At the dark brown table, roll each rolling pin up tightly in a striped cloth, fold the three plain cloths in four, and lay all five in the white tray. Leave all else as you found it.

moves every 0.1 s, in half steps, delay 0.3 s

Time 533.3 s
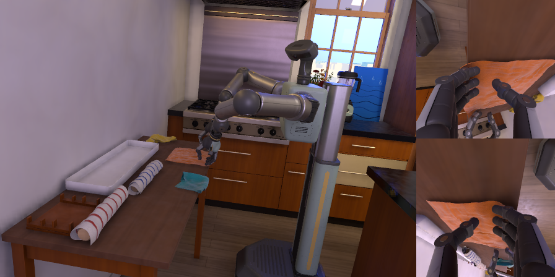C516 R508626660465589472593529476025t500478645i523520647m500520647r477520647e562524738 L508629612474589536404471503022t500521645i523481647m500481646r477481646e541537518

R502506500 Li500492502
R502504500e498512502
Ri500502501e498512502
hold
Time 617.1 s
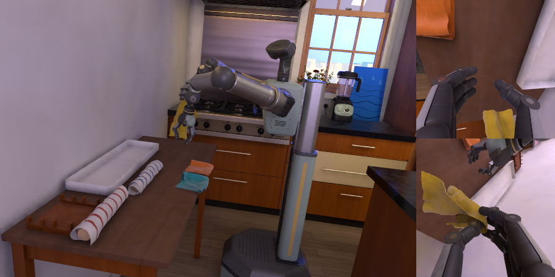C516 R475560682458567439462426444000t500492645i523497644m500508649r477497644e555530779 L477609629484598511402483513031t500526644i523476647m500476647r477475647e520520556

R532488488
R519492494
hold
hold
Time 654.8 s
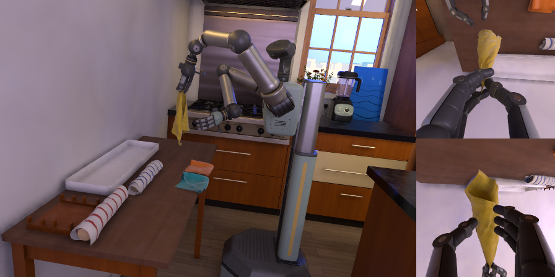C516 R495593662410531471531500405030t500476645i523523647m500523647r477523646e530521740 L470546653475596515483511402000t500506645i523506644m500491649r477502644e536481584

L494500501505466493500e502494529
L496498501503468492500
L494498501505468495500
L494500501505468495500e497500526
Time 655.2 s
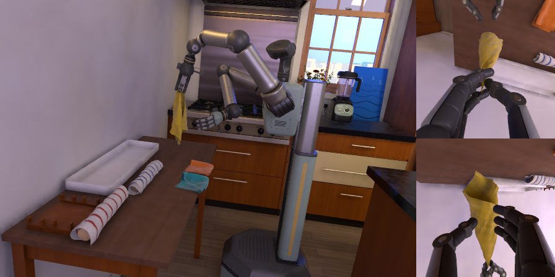C516 R496593662410531471531500405030t500476645i523523647m500523647r477523646e530521740 L468546653476597511509514401000t500506645i523506644m500491649r477502644e535481589

L494500499503466492500
L498498502503466492500e500500530
L498500502505468495500
L498498500505468495500e497502524
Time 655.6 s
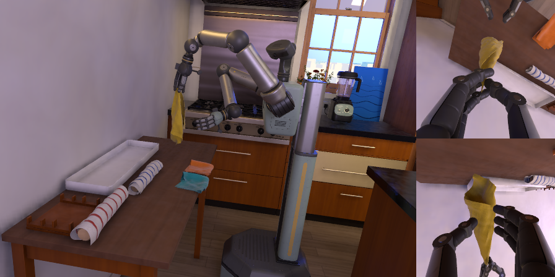C516 R496593662410531471531500405030t500476645i523523647m500523647r477523646e530521740 L466546653479597508534515407000t500506645i523506644m500491649r477502644e535481594

L498498500505466493500
L498498500505468495500e499500522
L498500500504468497500
L500498500504470499500e500498516
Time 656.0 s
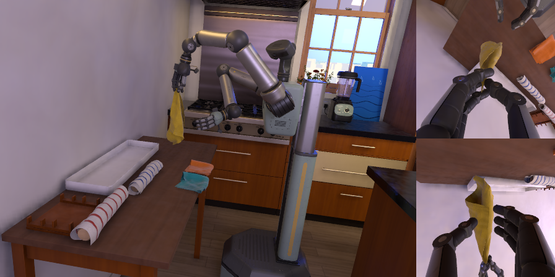C516 R496593662410531471531500405030t500476645i523523647m500523647r477523646e530521740 L465546653482598507557516419000t500506645i523506644m500491649r477502644e535481598

L500500500504470497500
L500498500504470497500
L500500500504470497500
L500500498504470499500e496502512
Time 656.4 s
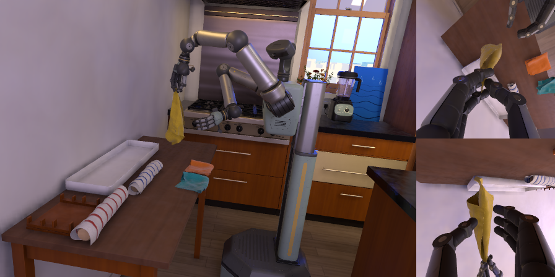C516 R496593662410531471531500405030t500476645i523523647m500523647r477523646e530520739 L464546654484599506575516436000t500506645i523506644m500491649r477502644e535481600

L500500498504468497500e502498512
L502498498504470497500
L502496500504470499500
L500498500504468499500
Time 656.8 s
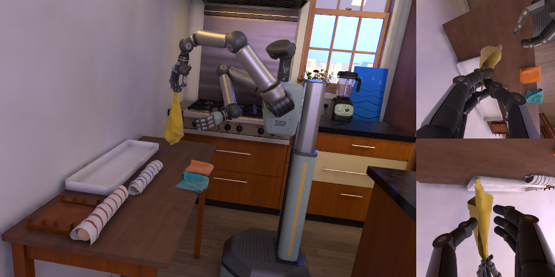C516 R495593662410531471531500405030t500476645i523523647m500523647r477523646e530520739 L463547654485599505588516456000t500506645i523506644m500491649r477502644e535481602

L502500500504468497500e497506510
L502500500504470497500e503500510
L502498500504470497500
L502498498504480499500
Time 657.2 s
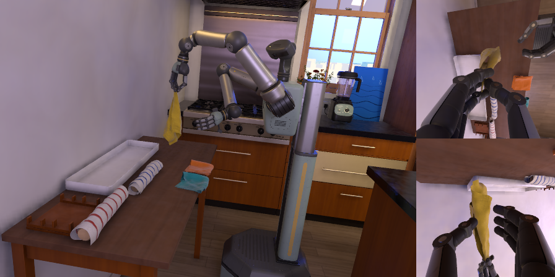C516 R496593662410531471531500405030t500476645i523523647m500523647r477523646e530520739 L463546654486599505597515479000t500506645i523506644m500491649r477502644e534482603

L504500499502492500500
hold
hold
hold
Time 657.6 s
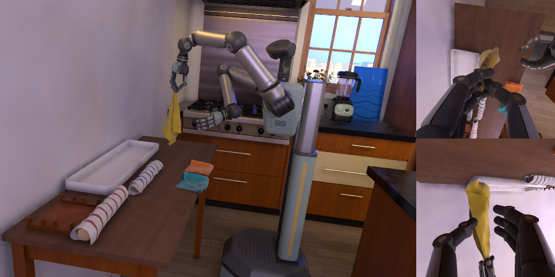C516 R496593662410531471531500405030t500476645i523523647m500523647r477523646e530520739 L463547654487599506599513497000t500506645i523506644m500491649r477502644e534482603

hold
L502498498
hold
hold
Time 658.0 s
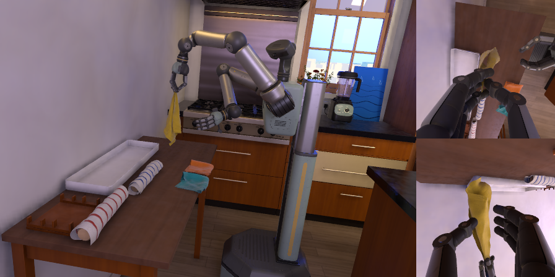C516 R496593662410531471531500405030t500476645i523523647m500523647r477523646e530520739 L463547654487599505599514497000t500506645i523506644m500491649r477502644e534482603

hold
hold
hold
hold
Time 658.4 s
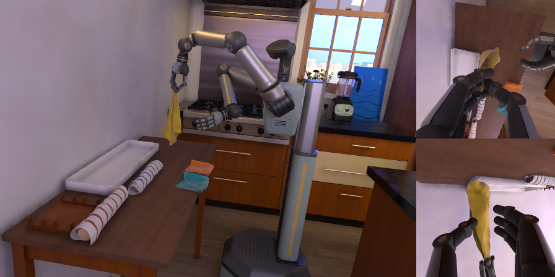C516 R496593662410531471531500405030t500476645i523523647m500523647r477523646e530520739 L463547654487599505599514497000t500506645i523506644m500491649r477502644e534482603

hold
hold
hold
hold
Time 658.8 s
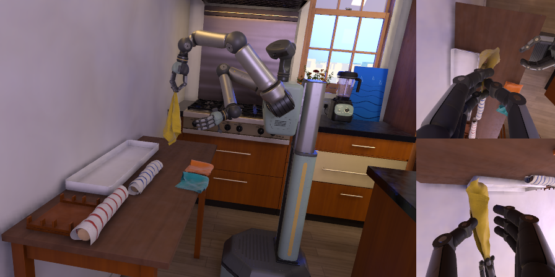C516 R496593662410531471531500405030t500476645i523523647m500523647r477523646e530520739 L463547654487599505599514497000t500506645i523506644m500491649r477502644e534482603

hold
hold
hold
hold
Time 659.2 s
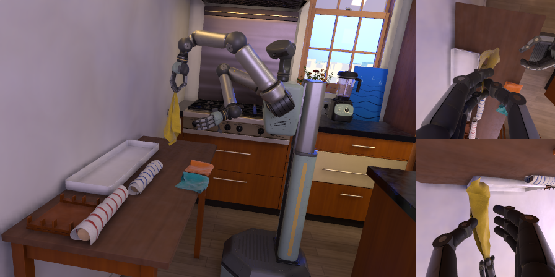C516 R496593662410531471531500405030t500476645i523523647m500523647r477523646e530520739 L463547654487599505599514497000t500506645i523506644m500491649r477502644e534482603

hold
hold
hold
R499498506500492500500i500499500m500499500e517538571 L506500499501500496500
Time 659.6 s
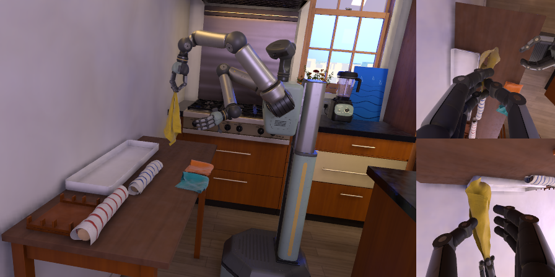C516 R496593662410531471531500405030t500476645i523523647m500523647r477523646e530520739 L463547654487599505599514497000t500506645i523506644m500491649r477502644e534482603

R494498515500486500500t500501500e539566630 L508502497499500494500
R491498525498484500500t500504499i500498500m500497500r500498500e559576645 L508504501499498492500
R492498527498482500500t500499500i500500501m500499500r500501500e571570631 L510502501499498492500
R491498525500482500500t500504499i500498499m500498499r500498499e569542600 L510502497499500492500
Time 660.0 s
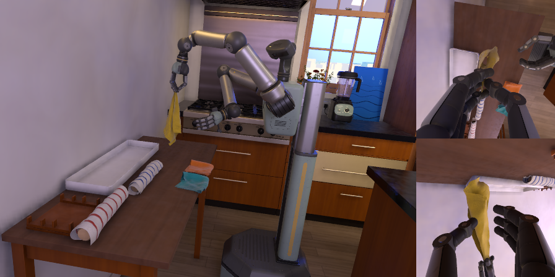C516 R494592663411531466535500406029t500476645i523522647m500523647r477523646e534526752 L464547653489599505599511497000t500506645i523506644m500491649r477502644e534482604

R491498523500482500500t500500501i500499500m500499500r500499500e561512571 L509504495499500494500
R489498519500480500500e553498554 L509504493501498492500
R489498519500482500500m500500501e547496543 L509504493501500492500e502500516
R489498519500482500500e543498538 L509504495499500492500e506498519
